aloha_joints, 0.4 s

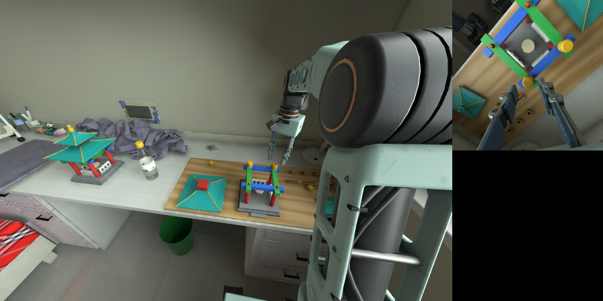R joints -18 16 -19 91 5 74 27, 503 16 207, 0 0 -100, 49 87 0, 40. Torso joints 218. Base. Camera 6 148 589, 79 12 -59, 15 -99 0
[-0.308, 0.279, -0.339, 1.586, 0.094, 1.293, 0.472, 0.29, 0.218, 0.000, 0.000, 0.000]

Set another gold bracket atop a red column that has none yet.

[-0.235, 0.302, -0.400, 1.484, 0.113, 1.383, 0.274, 0.29, 0.218, 0.000, 0.000, 0.000]
